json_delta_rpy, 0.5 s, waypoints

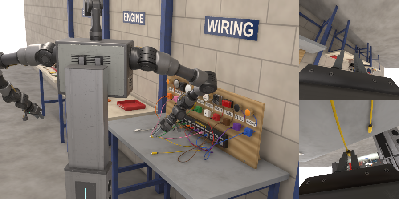R 327 -279 90, -15 69 -71, -97 -25 -3, 12. L 383 487 137, 69 -18 -71, 26 97 0, 30. Base. Camera -1596 -484 865, 95 12 -27, 13 -99 3

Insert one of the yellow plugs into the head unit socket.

{"right": {"position": {"x": 69.3, "y": -14.2, "z": 53.2}, "rotation": {"roll": 7.6, "pitch": -0.4, "yaw": -34.6}, "grip": 0.00}, "left": {"position": {"x": -0.1, "y": 0.2, "z": 0.0}}}
